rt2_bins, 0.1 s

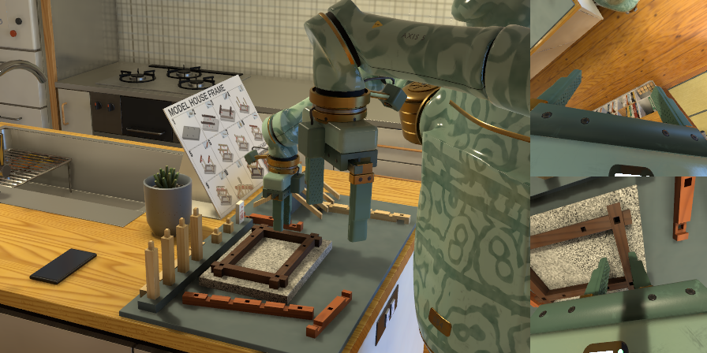R 212 -515 77, 0 1 -100, -69 -72 -1, 31. L 398 117 379, 0 0 -100, 0 100 0, 110. Base. Camera 771 871 732, -33 -88 -34, -94 35 1

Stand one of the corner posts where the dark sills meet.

0 142 130 137 128 128 129 182 128 128 128 128 128 128 0 128 128 128
